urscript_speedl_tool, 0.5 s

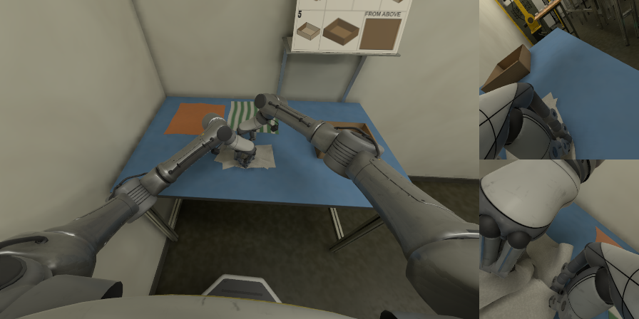R 29 598 588, -1 100 -2, -100 -1 3, 0, tips 18 47 132, 26 60 136, 6 44 131, -11 51 132. L 26 601 474, 4 100 0, -100 4 1, 0, tips 17 -42 131, 24 -49 134, 5 -45 132, -11 -51 132. Base. Head 5 50. Camera 1415, 0 77 64, 100 0 0

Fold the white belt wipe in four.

speedl(in_tool([0.000, 0.001, -0.004, 0.00, 0.00, 0.00]), a=5) # right
rq_move(255) # right
set_thumb([0.000, 0.003, 0.000]) # right
set_index([-0.001, -0.002, 0.001]) # right
set_middle([-0.001, -0.002, 0.000]) # right
set_ring([0.000, 0.000, 0.000]) # right
speedl(in_tool([0.000, -0.002, -0.002, 0.00, 0.00, 0.00]), a=5) # left
rq_move(255) # left
set_thumb([0.001, -0.002, 0.000]) # left
set_index([0.000, 0.000, 0.000]) # left
set_middle([0.000, 0.000, 0.000]) # left
set_ring([0.000, 0.000, 0.000]) # left
set_base([0.000, 0.000, 0.000])
set_head([0.00, 0.00])
